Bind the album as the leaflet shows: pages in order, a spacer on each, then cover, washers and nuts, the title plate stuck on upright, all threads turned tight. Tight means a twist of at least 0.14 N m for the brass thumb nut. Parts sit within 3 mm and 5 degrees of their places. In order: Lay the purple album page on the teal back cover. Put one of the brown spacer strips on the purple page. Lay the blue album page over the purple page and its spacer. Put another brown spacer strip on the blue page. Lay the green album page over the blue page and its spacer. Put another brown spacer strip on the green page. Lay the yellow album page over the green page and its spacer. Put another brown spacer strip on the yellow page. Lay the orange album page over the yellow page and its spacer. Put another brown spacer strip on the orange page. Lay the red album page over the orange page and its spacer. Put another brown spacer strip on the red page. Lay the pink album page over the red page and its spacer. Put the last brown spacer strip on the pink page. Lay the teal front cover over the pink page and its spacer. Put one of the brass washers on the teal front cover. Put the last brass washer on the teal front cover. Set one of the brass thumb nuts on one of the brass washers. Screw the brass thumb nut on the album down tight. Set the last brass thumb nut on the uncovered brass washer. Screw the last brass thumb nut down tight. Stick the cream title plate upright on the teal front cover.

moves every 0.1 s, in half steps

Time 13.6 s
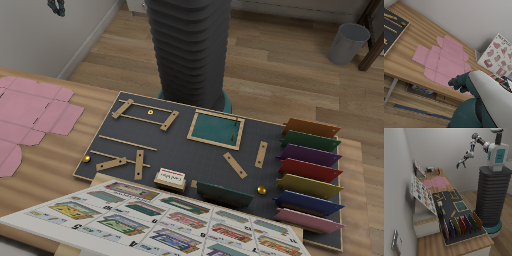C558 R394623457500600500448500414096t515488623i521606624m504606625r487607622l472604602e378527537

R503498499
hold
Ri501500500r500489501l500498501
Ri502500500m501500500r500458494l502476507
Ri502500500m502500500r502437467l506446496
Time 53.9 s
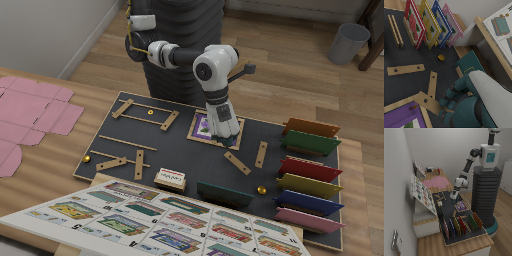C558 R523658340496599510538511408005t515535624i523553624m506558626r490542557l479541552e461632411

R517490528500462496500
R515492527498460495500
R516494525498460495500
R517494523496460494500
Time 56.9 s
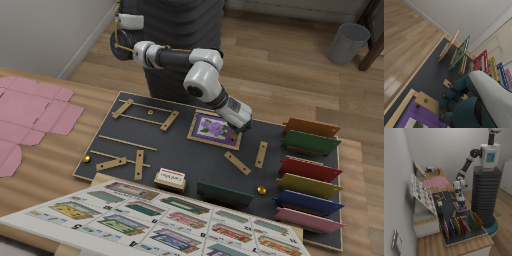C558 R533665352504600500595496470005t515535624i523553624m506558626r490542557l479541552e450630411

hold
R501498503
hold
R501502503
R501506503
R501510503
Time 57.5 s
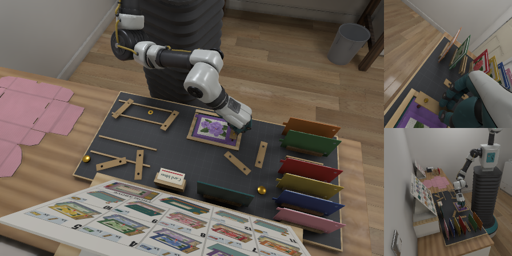C558 R533666352504600500595496470005t515535624i523553624m506558626r490542557l479541552e450631411

R501508503
R501504503
hold
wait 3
R501500503
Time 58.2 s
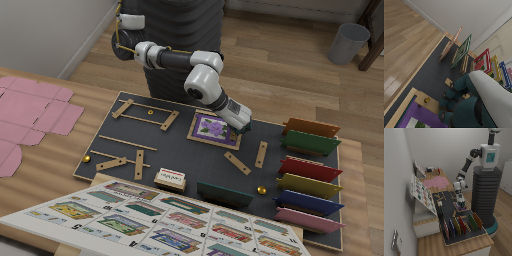C558 R533667352504600500595496470005t515535624i523553624m506558626r490542557l479541552e450631412

R501504503
R499510502
R499518502
R501524503
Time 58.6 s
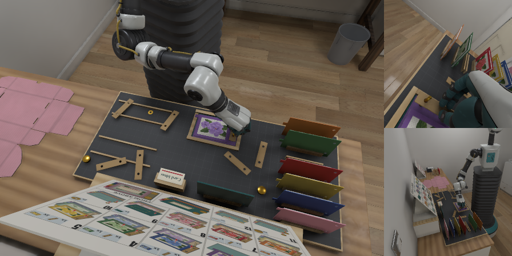C558 R533669352504600500595496470005t515535624i523553624m506558626r490542557l479541552e451631412

R502522501
R502516501
hold
R501500503
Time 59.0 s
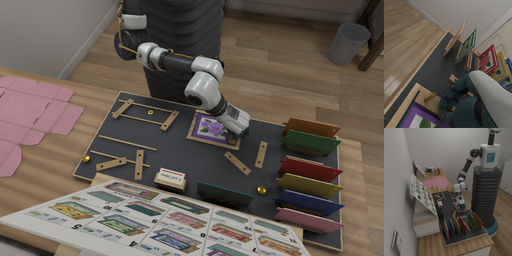C558 R533673352504600501595496470005t515535624i523553624m506558626r490542557l479541552e452632414

hold
hold
Rt500505498i500501500m500497498r500500501
Rt500500499i500505501m500501499r500499504l501499502
Rt500495500i500510501m501505499l501498505
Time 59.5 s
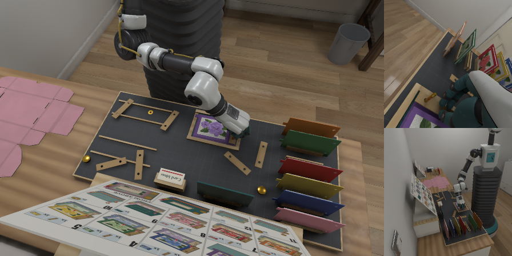C558 R533674352504600500595496470006t515536624i523554625m506559626r490541559l479541553e452632414

Rt500493501i500510501m500506500r500499507l500499504
hold
Rt500497500r500499503l500500502
Rm500501500r500500501
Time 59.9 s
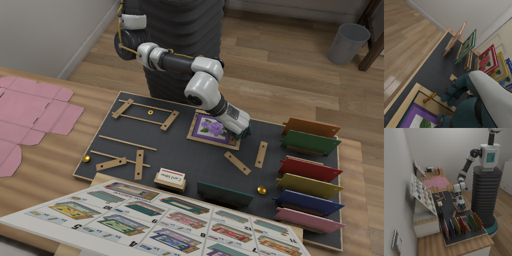C558 R533674352504600500595496470020t515529624i523564626m506564626r490540565l479539558e452632414

Rr500500501l500500502
R501494503
R501486503
R499472502
R499454502
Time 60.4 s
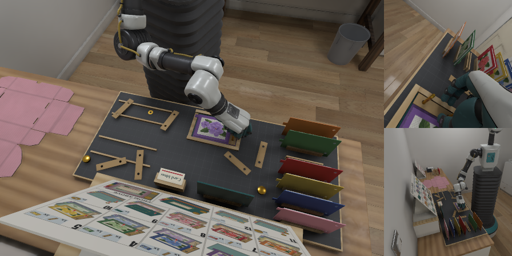C558 R533671352505600500595496470021t515529624i523564626m506565626r490540566l478539559e451632413

R499446502
R502446501
R502460501
R502478501
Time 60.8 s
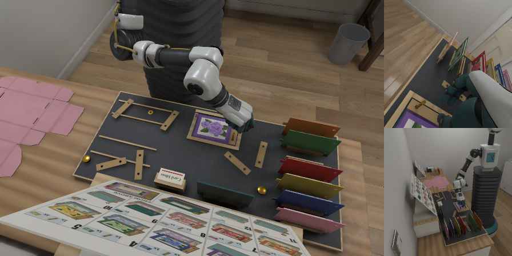C558 R533662352505600500595496470021t515529624i523564626m506565626r490540566l478539559e450630410

hold
hold
R503494493501508498500i500499500m500499500
R507488481504516495500t500505499i500497499m500497499r500500499
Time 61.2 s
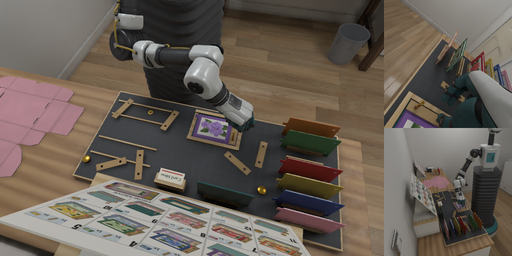C558 R533661351505600501595496469020t515529624i523564626m506565626r490540566l478539559e450629409

R513482471505524491500t499500500i500499500m500499500r500500499
R517478461506530489500t500506499i500497499m500497499
R518478458507536488500t500499500i500501500m500501500r500500501
R519480456507538488500m500501500r500500501
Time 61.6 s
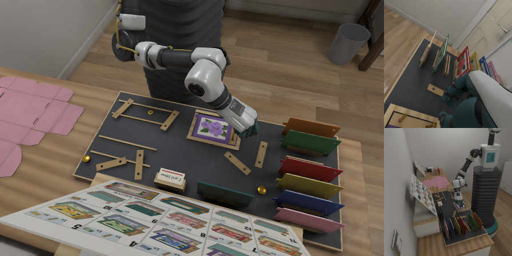C558 R536658344512599503587491451014t515533623i523562625m506562625r490540566l478539559e452629407

R519480456507538486500t500497501
R519482456507538486500
R519484456507538488500
R518488458507536488500
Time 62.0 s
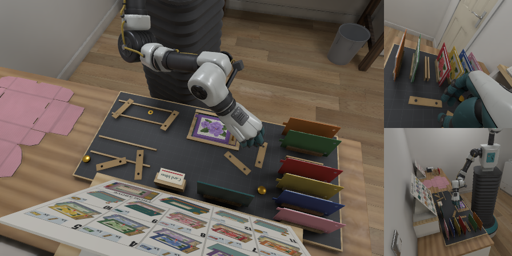C558 R540656336521598505573488433018t515530624i523563625m506564625r490540566l478539559e458629406

R518488458505536487500
R516488457506536485500
R516488457507538486500
R516486457507536486500
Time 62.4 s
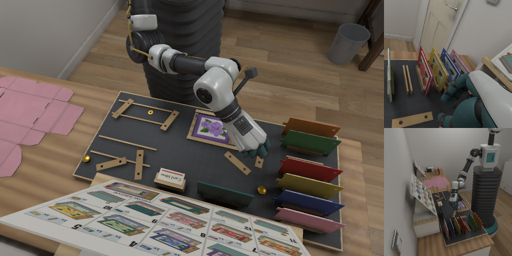C558 R544654326532595503550486415018t515530624i523563625m506564625r490540566l478539559e464628405

R516486457507536486500
R516484457505536487500
R516482457506538485500
R515480459506538485500
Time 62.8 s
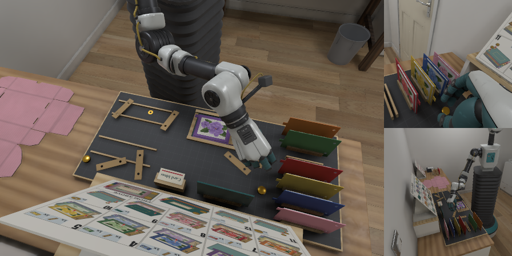C558 R547651317541591499527486405018t515530624i523563625m506564625r490540566l478539559e472627404

R515480459507538486500
R517484459507538488500
R517488459507536488500
R515494459506536485500
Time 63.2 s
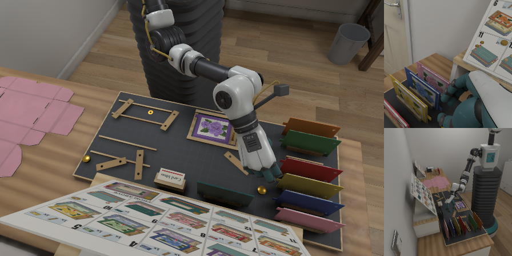C558 R551649308548587492501490400018t515530624i523563625m506564625r490540566l478539559e481624402

R515498459506536485500
R515504461507536486500
R514504469507530488500
R510504478504522491500
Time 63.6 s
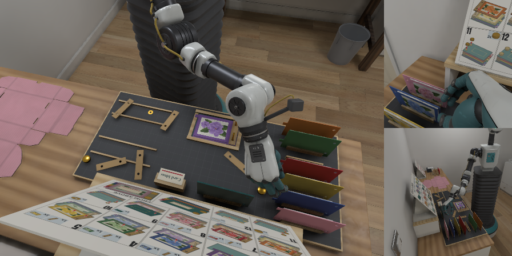C558 R554650300554583485478496403018t515530624i523563625m506564625r490540566l478539559e490619400

R506500489502512494500
hold
hold
hold
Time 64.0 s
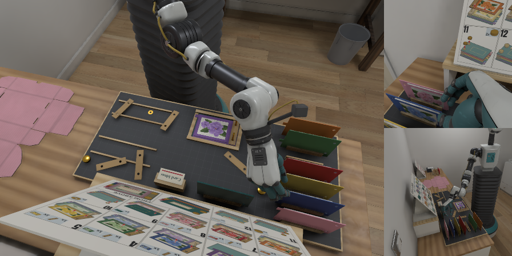C558 R554650298555582483473498404018t515530624i523563625m506564625r490540566l478539559e492617399

hold
R503504503497500501500
R510512502
R517522500497500501500
R520526497
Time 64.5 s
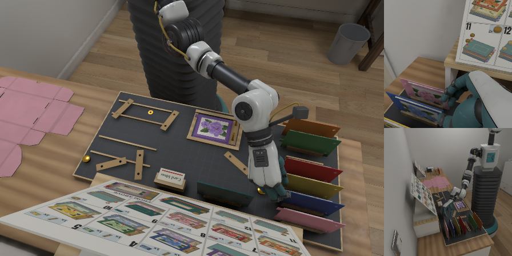C558 R556652298555582482473497404018t515530624i523563625m506564625r490540566l478539559e494616399

R520530497
R520530497
R518524496498500499500
R513516499
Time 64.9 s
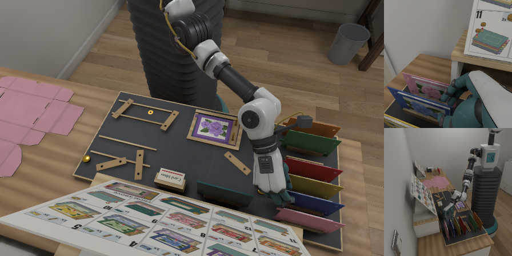C558 R560659296554582482473497404018t515530624i523563625m506564625r490540566l478539559e500612398

R507506503
hold
hold
hold
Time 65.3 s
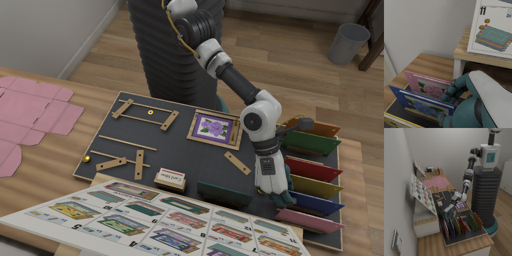C558 R561661296555582481473496404018t515530624i523563625m506564625r490540566l478539559e501610398

Rt500506500i500496500m500495500
hold
R499496502t500506500i500496500m500495500
Rt500505500i500496500m500495500
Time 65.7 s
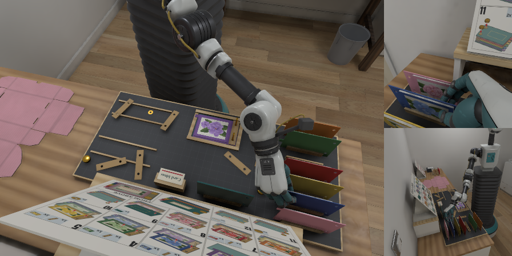C558 R561661296555582481473496404009t515536625i523559625m506559625r490540566l478539559e501610398

Rt500505500i500496500m500495500
Rt500505500i500496500m500495500
Rt500500499i500496500m500500499
Rt500502499i500498500m500499499
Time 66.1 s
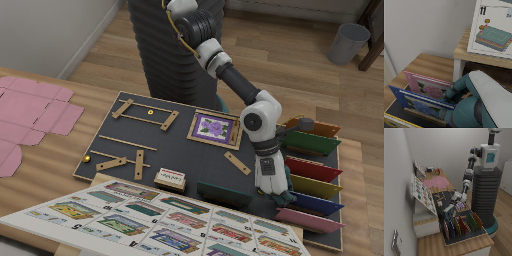C558 R561661296555582481473496404003t515537625i524555626m506556625r490540566l478539559e502610398

Rt501508497i500499499m500497498r500500499
Rt501513496i499497498m500494498r500500497l501500498
Rt501515496i499496498m500494498
Rt501513496i499495498m500493497r500500497l501500497
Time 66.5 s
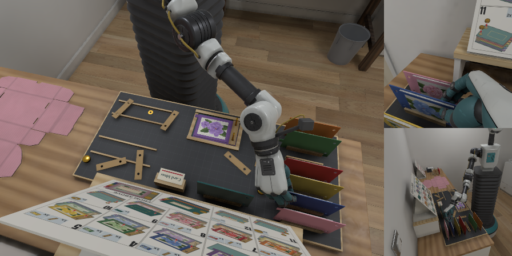C558 R561661296555582481473496404001t515540624i524556625m507555626r490540564l479539557e502610398

Rm499493497r500500497
Ri499494498r500500497l500500498
Rr500500497l500500498
hold
Rr500501497l500501498
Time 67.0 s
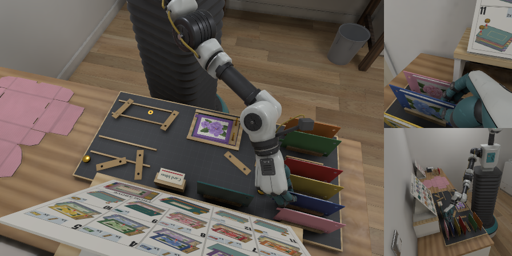C558 R561661296555582481473496404000t515540625i524556625m506555626r490540559l479540554e502610398

hold
Rr500501498l500501498
R498494506
Rr499501498l500501498
hold
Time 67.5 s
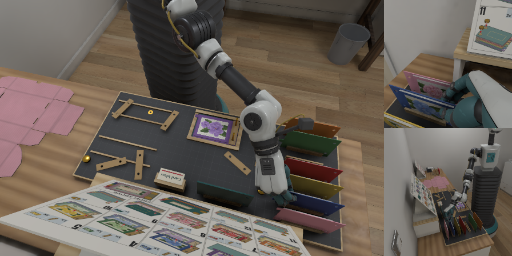C558 R561660296555582481473496404000t515540625i524556625m506555626r490541557l478541552e501610398

hold
R499488504499500497500t501511496r500502499
R497478503498500493500
R497464503497500490500t501510497i499495499
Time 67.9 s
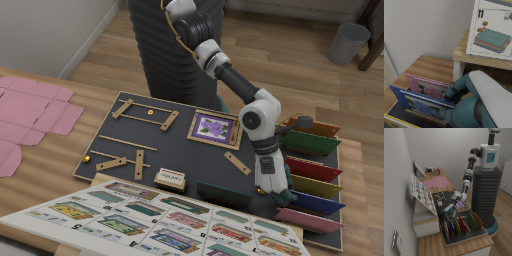C558 R561659296556581481473496404001t515540625i524555625m506555625r490543556l478542551e500612398

R496456505497500490500
R499452504
R499456504499500497500m500494497
R501470503
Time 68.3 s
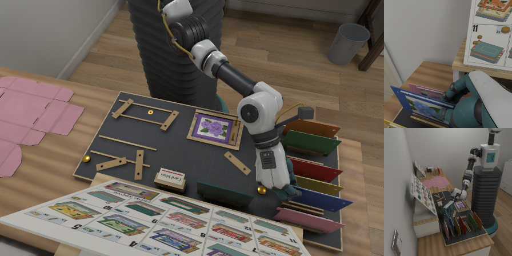C558 R561651296559578480472496404001t515539625i524555626m506555625r490543555l478542551e497614399

hold
hold
hold
hold
R492484499508500496500
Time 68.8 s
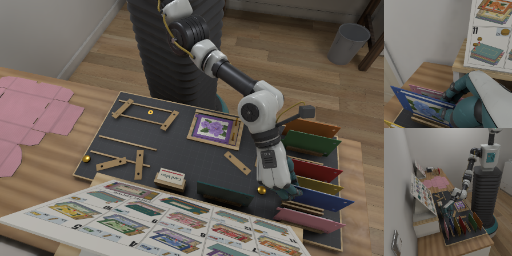C558 R561650296560578480472496404001t515539625i524555626m506554625r490543555l478542551e497614399

R483474494517500496500
R476458489526498493500
R473452492533496491500
R471446498538492489500
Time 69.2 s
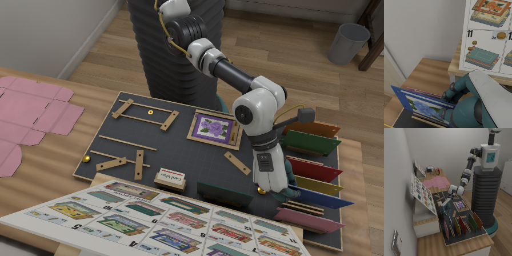C558 R558644294563577492473512404001t515539625i524555626m506554625r490543555l478542551e495610394

R471450508538490489500
R467454520538488489500
R462458526539488487500
R455466534539490487500
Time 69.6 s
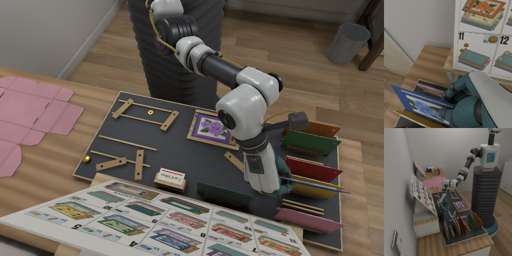C558 R552636298569571516482538409001t515539625i524555626m506554625r490543555l478542551e488605387

R447478538538492489500
R440494546540492491500
R436506551541494494500
R438520558542496496500
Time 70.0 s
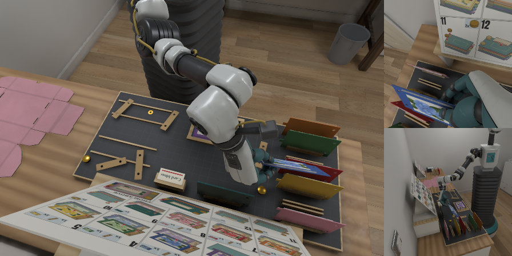C558 R541634307572559536489561422001t515539625i524555626m506554625r490543555l478542551e476605383

R439532560543498499500
R443540562543498499500
R444546564543498499500
R446546565543500499500
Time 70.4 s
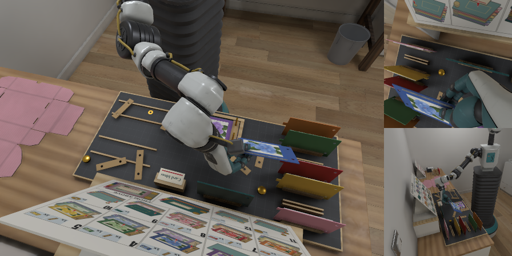C558 R531641319572546552491581442001t515539625i524555626m506554625r490543555l478542551e463607384

R446546565543500499500
R443542566541502498500
R442540570542502496500
R437538572541504498500
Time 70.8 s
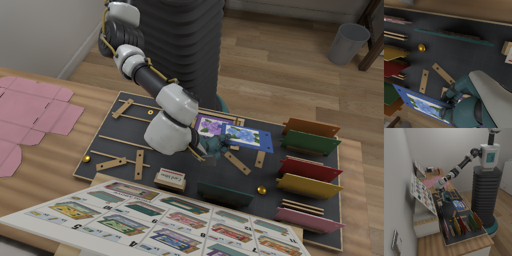C558 R520649332574528562492594466001t515539625i524555626m506554625r490543555l478542551e451608386

R433540575542504496500
R431540581540506496500
R433538582538506495500
R443532573534506496500
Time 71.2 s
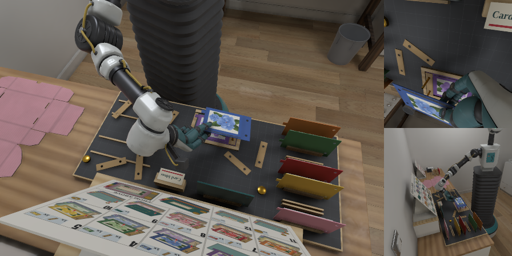C558 R510655345576511564494599489001t515539625i524555626m506554625r490543555l478542551e435607390

R458524555525506496500
R477512534513504499500
R490504515506502500500
R499498504
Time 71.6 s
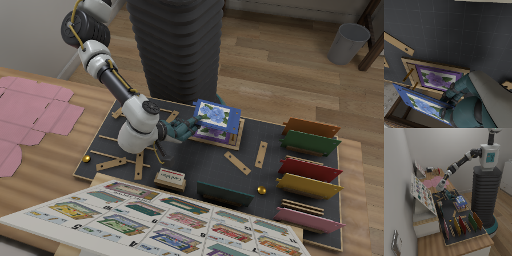C558 R502659354578500562497600504001t515539625i524555626m506554625r490543555l478542551e429605392

hold
Ri498495498m500495498
hold
R501498503
